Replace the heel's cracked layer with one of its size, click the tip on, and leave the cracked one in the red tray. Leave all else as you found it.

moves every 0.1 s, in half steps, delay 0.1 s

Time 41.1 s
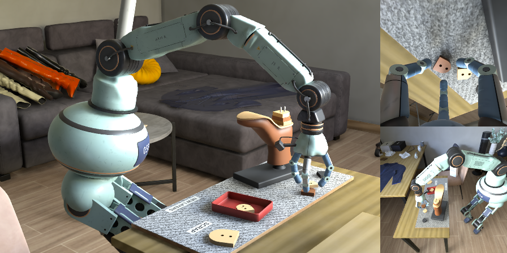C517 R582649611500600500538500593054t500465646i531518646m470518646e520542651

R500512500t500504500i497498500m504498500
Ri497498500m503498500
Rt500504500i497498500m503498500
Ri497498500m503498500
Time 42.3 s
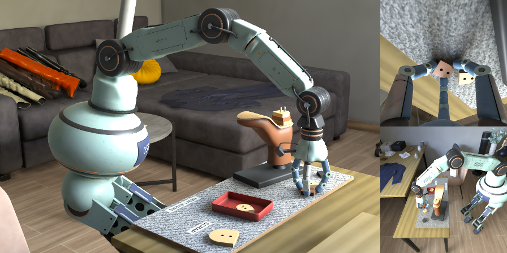C517 R582652611500600500538500593036t500476647i525515646m479513647e520544651

R500472500500502500500t500506498i494497498m507494497
R500448502500506500500t500505498i496498499m505495497
R500430504500510502500
R499412508500514502500
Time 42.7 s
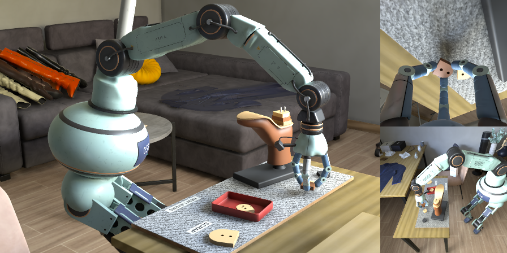C517 R582646611500600500540500592033t500476646i522513646m480512646e519540651

R496404514500518500500
R492402521500520500500
R491402529500520500500
R487410541502520500500
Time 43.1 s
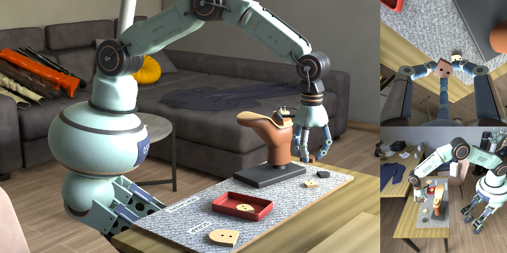C517 R581626614500600500551500586033t500476646i523513646m480512646e514526656

R484416553502522502500t500506498i494497498m506493497
R479424564500522502500t500507497i493496497m507493497
R476434570500522500500t500508497
R473442577502522500500m508493496
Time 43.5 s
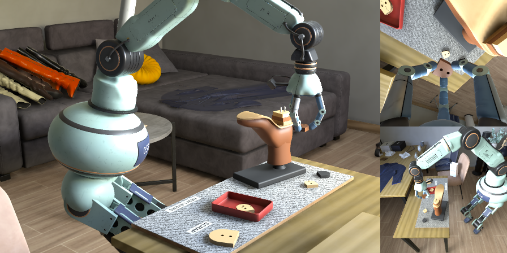C517 R576605628500600499566500575033t500476646i522513646m479512646e505508667

R473454581502520502500
R472466585500518502500
R475480582500516500500
R481498558502510500500
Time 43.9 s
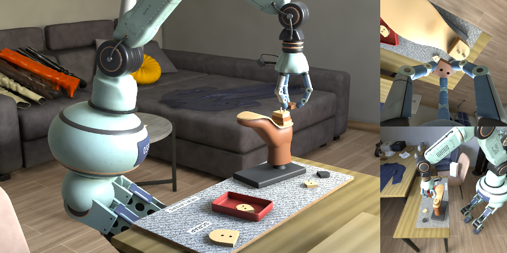C517 R570596646500600499577500564032t500476646i522513646m479512646e496497677

R488510533502506502500t500507498i495496498m507493497
R496510514t500506498i496497498m506494497
R500504504t500505498i497497499m505495498
hold
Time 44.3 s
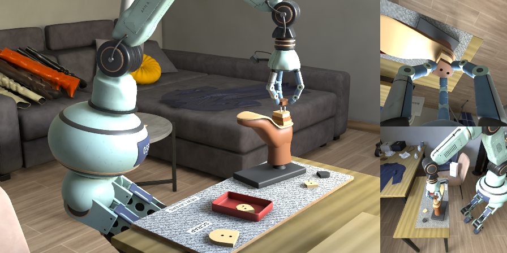C517 R567597652500600500579500561033t500476647i522513646m479511646e495497679

hold
R500502500
R500506500
R500510498500498500500
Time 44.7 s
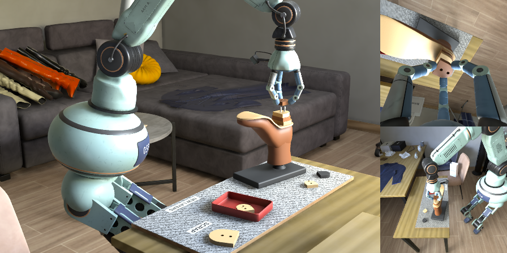C517 R567598652500600500579500561033t500476646i522513646m479512646e495497678

R500510498
R502510500
R502510500
R500510500
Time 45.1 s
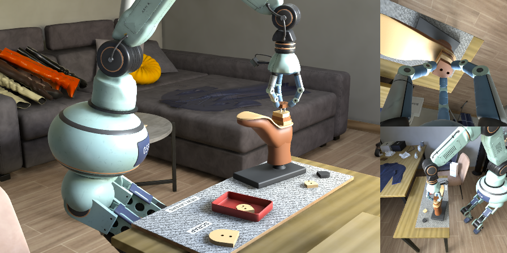C517 R568600652500600500579500562033t500476646i522513646m479512646e496497678

R498510500
R498510500
R500510500
R500510500
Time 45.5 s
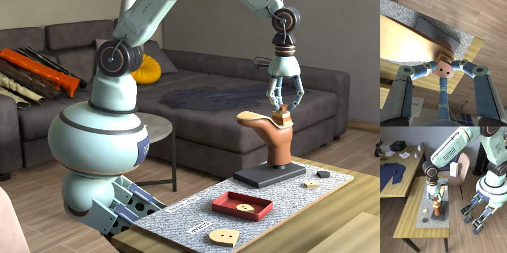C517 R567602652500600500579500562033t500476646i522513646m479512646e497498678

R500510500
R500508500
hold
hold
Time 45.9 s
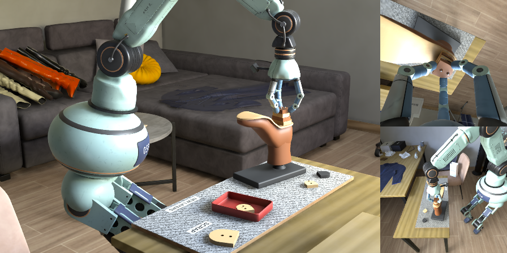C517 R568604652500600500579500562033t500476646i522513646m479512646e498499678

Rt500503499i498499499m503497499
R500500500t500500501i500500501m501500500
R500492500t500498500i502501500m498501500
R502484500t500496500i504502500m496502500
R512472497500502498500t500489499i510506500m490506500
R527464495500508500500t500485500i512507501m487507500
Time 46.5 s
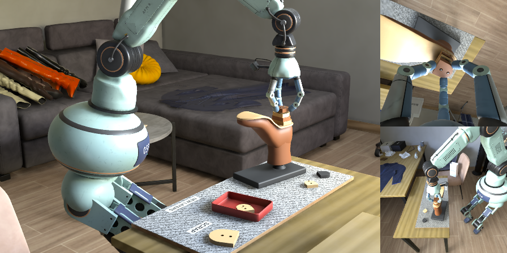C517 R568602652500600500579500562037t500474647i524514646m477513647e497498678

R556478486500514500500t500489500i508505501m490506500
R583504481500518500500
R591532478500522500500i501501500
R587554480500526500500
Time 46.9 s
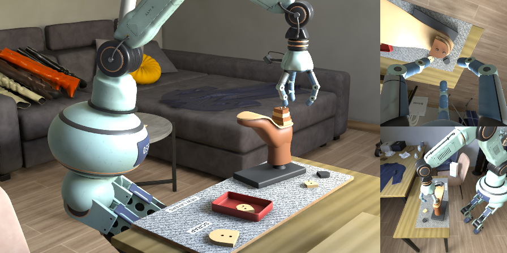C517 R582599649500600500585500552063t500460647i534520647m466520647e508509674

R572574484498528498500
R558588486498528498500
R544600489500528498500
R531604491500526498500
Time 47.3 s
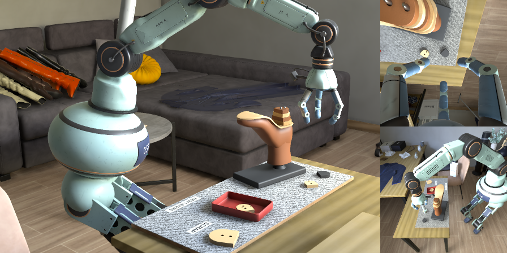C517 R595613646499600500593501536064t500460647i534520647m465520647e518523671

R519604496498524498500
R508594499498522498500
R504574500500516498500
R502550500500508498500
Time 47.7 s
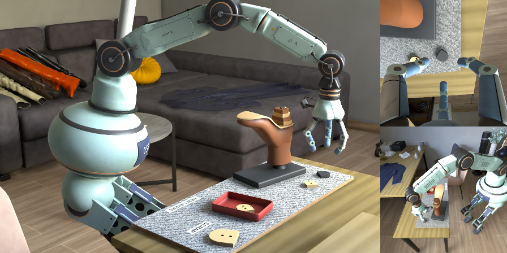C517 R600635645499600500598501517064t500460647i534520647m465520647e526538669

R500524500
R498508500
hold
hold
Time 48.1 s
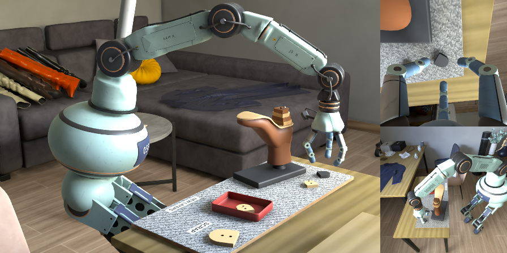C517 R601642645500600500599500514064t500460647i534520647m465520647e527541668

R500514500500502500500t500505500i495497500m505498500
R498528498
R498536498t500505500
R498536500t500505500i495497500m504497500
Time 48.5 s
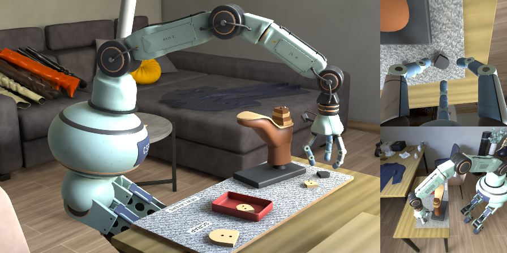C517 R600645644500600500599500513056t500464647i531518647m469518647e528544668

R498532500t500505500i495497500m504497500
R500524500t500505500m504497500
R500514500t500505500i495497500m504497500
Rt500505500i495497500m504498500
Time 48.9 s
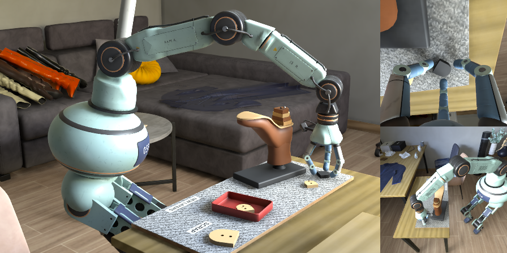C517 R600652644500600500599500513045t500470647i526515647m473515647e529548668

Rt500505500m504498500
Rt500505500i495497500m505498500
Rt500505500i495497500m504498500
Rt500502500i495497500m500499500
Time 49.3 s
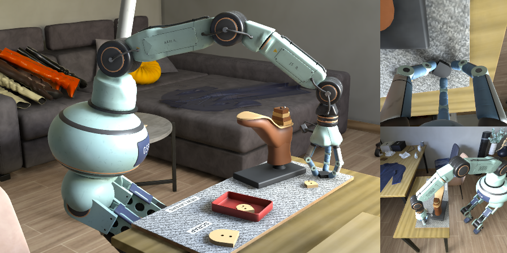C517 R600652644500600500599500513034t500475647i521512647m477514647e529547668

Ri499499499m501499499
Rt500504498i495497497m506496497
Rt500506497i494496496m509495496
Rt500505498i495497498m507496498
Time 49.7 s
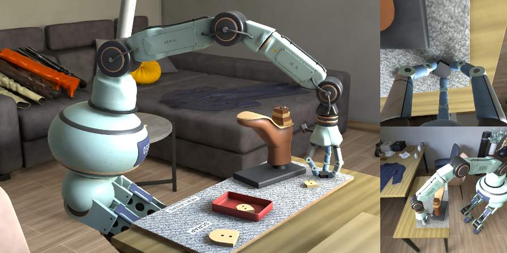C517 R600652644500600500599500513032t500476647i519511646m478513646e529547668

R500498500
R500488500
R500474500
R500454500500496500500
